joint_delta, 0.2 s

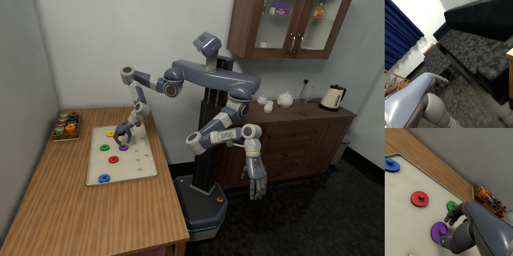R joints 72 94 -113 124 42 -80 111, 397 -336 54, 0 -1 -100, 69 -73 1, 31, tips 15 24 124, 24 70 126, 6 69 126, -10 40 66, -21 39 59. L joints -20 61 66 116 -46 -94 -36, 421 415 145, 0 -1 -100, -77 -64 0, 96, tips 15 12 123, 21 -106 124, 4 -106 125, -13 -107 122, -28 -104 102. Torso joints 518. Base. Camera 1164 498 817, -77 -39 -50, -50 86 9

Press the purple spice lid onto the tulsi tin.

R501500501499501502499499t499500500r500500499l500500500 B500500500
